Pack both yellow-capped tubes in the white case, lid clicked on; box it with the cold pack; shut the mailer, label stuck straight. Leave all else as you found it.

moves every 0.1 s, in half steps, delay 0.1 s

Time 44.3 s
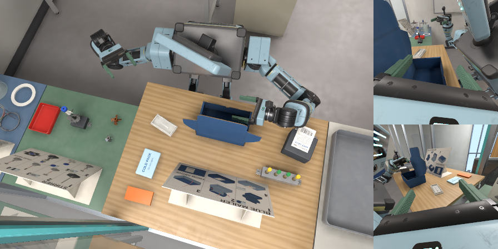C570 R409785418559507420421486440110e371856479 L537792372407519531535527590110e630834394

hold
R500496500 L500496500
R501488502e500490500 L501488502e493496498
R500478503e503480500 L500478503e490488498
R500468503e504470502 L500468503e490478500
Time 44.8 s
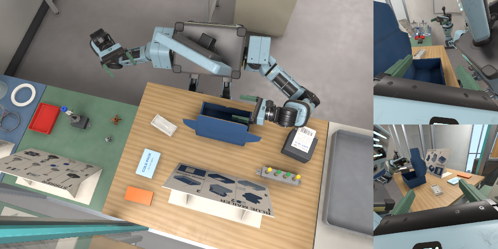C570 R409783418559507420421486440110e370855479 L537790373407519531535527590110e630833394

R500460503e503460503 L500458503e488468502
R501450502498500501500e501452504 L501450502e487460500
R500444500e497446505 L500446500e485456497
R500448500e497448505 L499448498498500501500e487456497
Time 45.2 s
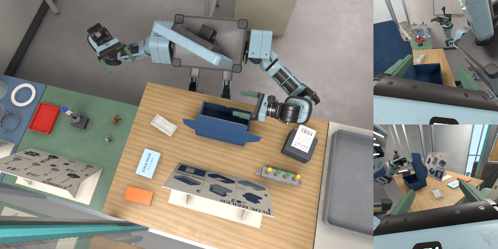C570 R409773419559507420421485440110e371846480 L537780373407519531536527590110e627826394

R500460500e501460504 L500458500e491462502
R500458500e501458504 L500460500e493462504
R500456500e501456504 L500458500e494458502
R500458500e501458504 L500456500e493458501
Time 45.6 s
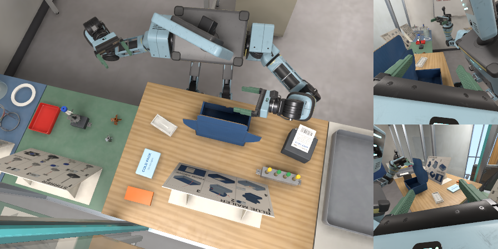C570 R409763419560507420421485440110e370835481 L537770373407519531535527589110e625817394

R500458500e500458503 L500456500e493460501
R499460498e500460503 L499460498e493462501
R500460500e500460503 L500462497e493462501
R500458500e500460503 L502460499e493462501
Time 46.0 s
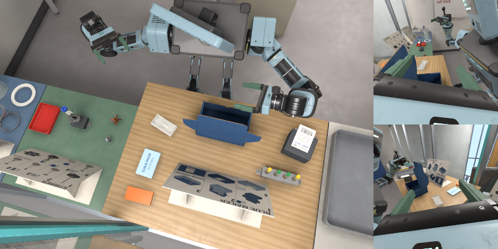C570 R409754419559507420421485440110e370826481 L537760373407519531535527589110e623809394

R500458500e500460503 L500458500e493460501
R500460500e501460502 L500458500e494460502
R499458498e501460502 L500458500e494460502
R499456498e501456502 L500456500e493458501
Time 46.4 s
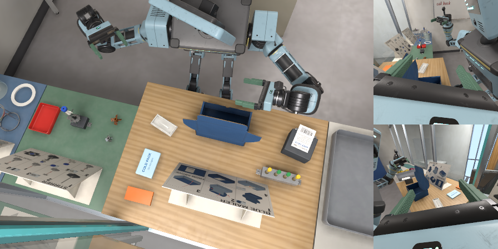C570 R409744419559507420421485440110e370816482 L537751373407519531535527589110e622800395

R500454500e500454503 L500454500e493456501
R500456500e501456502 L500458500e493458501
R502460499e503462500 L499462498e494462502
R500470497e506470501 L499470498e495466504
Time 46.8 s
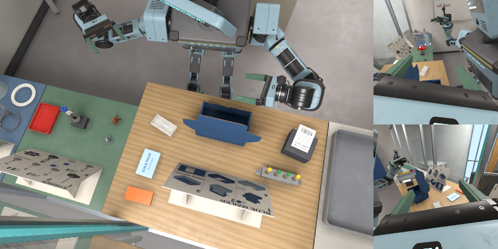C570 R409734419559507420421485440110e370806482 L537741373407519531535527589110e620791395

R500478497502500499500e506478501 L500480497502500499500e495476504
L500490497e497490503
R499498498 Le496500498
L500500500
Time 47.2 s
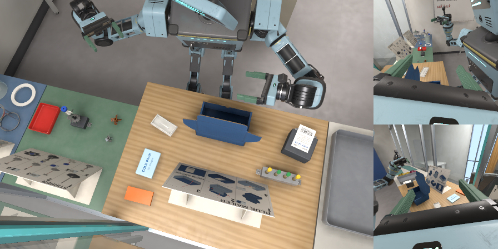C570 R409731418559507420421486440110e371802482 L537738372407519531535526590110e620786396

hold
hold
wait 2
R500500500 L499498498500498500500
L498500494497496500500
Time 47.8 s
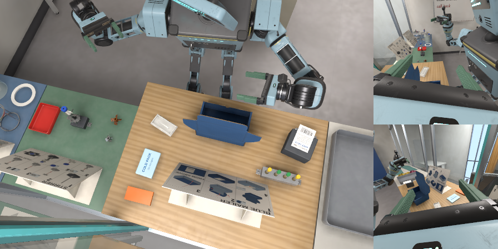C570 R409731418559507420421486440110e371801482 L537738372407519531536527590110e619786396

L495500488496494501500
L494502484494490499500
L492502478492488499500
L491502474490486500500
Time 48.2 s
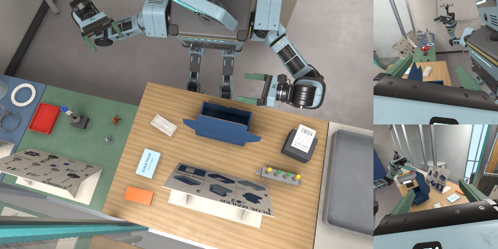C570 R409731418559507420421486440110e371802482 L536738370406520526531529590110e620786396

L493502469488482502500
L494502464486480501500
L495502460483478501500
L496500454480476501500
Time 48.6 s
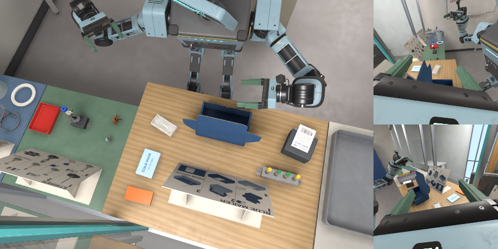C570 R409731418559507420421486440110e371802482 L534739363403521512520538591110e620786396

L499500449477472501500
L502496446474472500500
L506494444470472499500
L510490443467470498500
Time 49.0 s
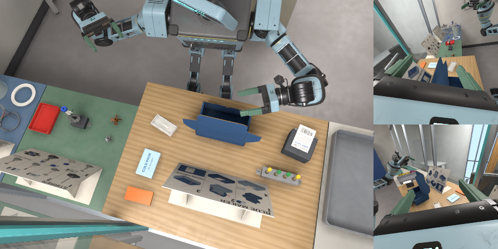C570 R409731418559507420421486440110e371802482 L534739352403520489502553585110e622785397

L514486442465468498500
L518480444462468498500e516492510
L522474445456468497500e517490512
L526468447453466497500
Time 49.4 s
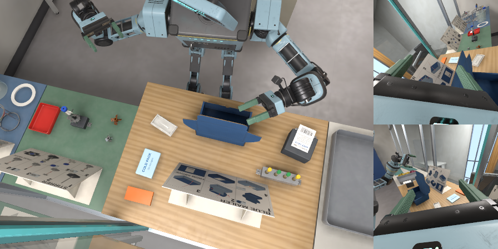C570 R409731418559507420421486440110e371802482 L537736340409515463485573566110e624784398

L530462452451468494500
L532458461447468492500
L533450471444470492500e515494511
L533444481441470489500e515494511
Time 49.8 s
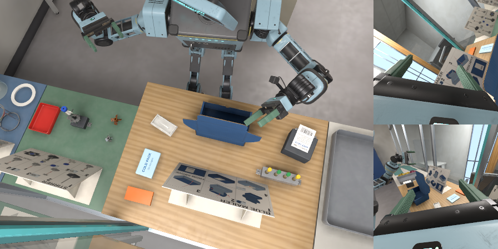C570 R409731418559507420421486440110e371802482 L543728329421499439477593529110e626783400

L531440490437472487500e515492511
L525440502436474485500e515494511
L523438515434474482500e515494511
L517438530431476479500e510496510
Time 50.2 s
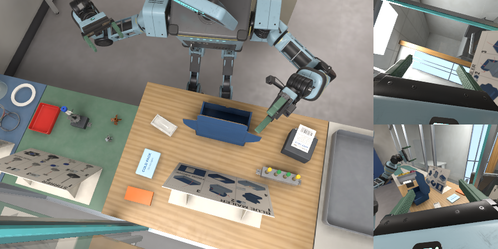C570 R409731418559507420421486440110e371802482 L550715327434475429485597479110e629781403

L509442542428478476500e512496511
L501450551429480473500e512494511
L491460562429482470500e512494511
L480470571428484469500e512494511
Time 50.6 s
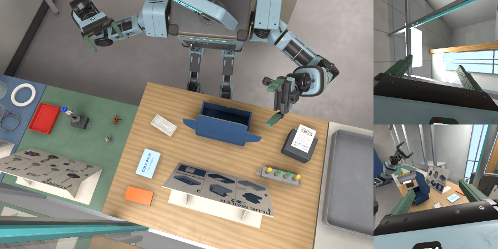C570 R409731418559507420421486440110e371802482 L552703336439450439508572431110e632780405

L473482577428486466500
L465498580427486462500
L459514580429488460500
L455530578430490456500e514494514
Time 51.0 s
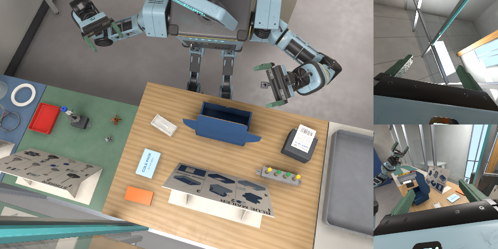C570 R409731418559507420421486440110e371802482 L546699352430439463531521407110e635779408

L454546574432492455500
L457562567432494452500
L459576560435494450500e513492515
L463588549440494449500e510496512
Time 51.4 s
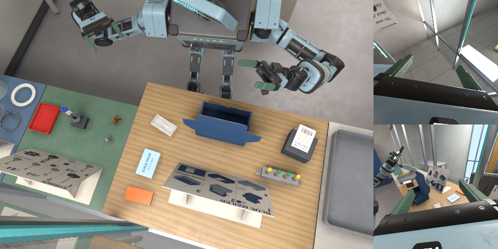C570 R409731418559507420421486440110e371802482 L536709369412453488533460415110e638778411

L469600538441496447500e510494512
L479606528443496446500e511494514
L491608518444496445500e513494515
L499610506449496444500e511494514
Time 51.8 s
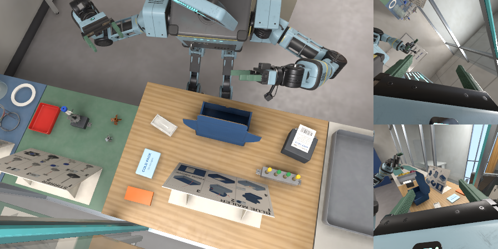C570 R409731418559507420421486440110e371802482 L530730378401488498512417445110e641777414

L510610497454496444500e511496514
L521606488457496445500e511494514
L532602482459496443500e506492511
L541592477460496445500e507494512
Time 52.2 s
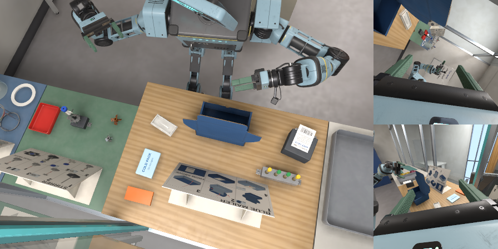C570 R409731418559507420421486440110e371802482 L532754377404527492475406478110e643776417

L547586472464494447500e506494511
L554578468468492449500e505496509
L559566467469492450500
L563558466473492452500
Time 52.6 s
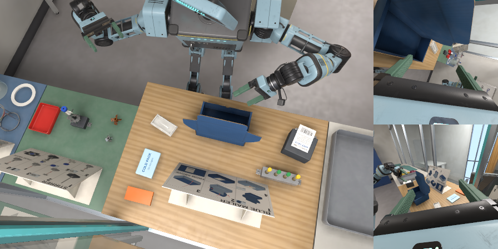C570 R409731418559507420421486440110e371802482 L542773371422558476440420502110e645775420

L566548469476492455500
L567538471477490457500
L565530472480490460500
L564524474484490461500
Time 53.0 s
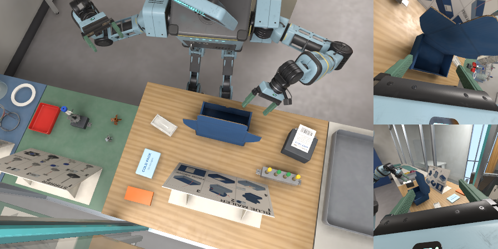C570 R409731418559507420421486440110e371802482 L556784364448575459416447510110e646774423

L562518478485490463500
L557512481486490467500
L553508482487490472500
L548504486490492475500
